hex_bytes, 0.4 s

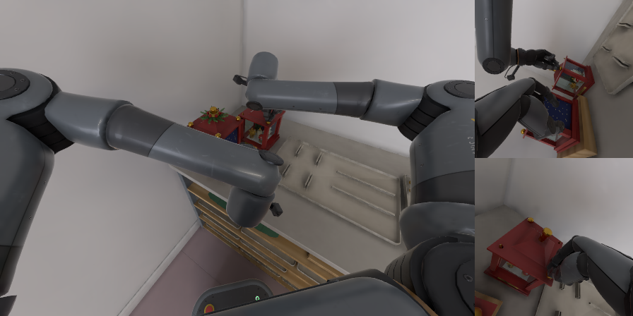R 118 336 538, -1 100 1, 63 0 77, 0, tips 18 45 123, 24 55 125, 6 47 123, -13 41 62. L 10 372 335, -32 76 56, -34 46 -82, 17, tips 17 -23 124, 25 -69 125, 6 -44 75, -13 -40 67. Base. Camera 517, 0 72 69, 100 0 0

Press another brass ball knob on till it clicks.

8087FE7EF800800800FFF7F37B081B80D82780E80081B81E800800800800800800800800800D3B800800800800800800800800800800800800800800800
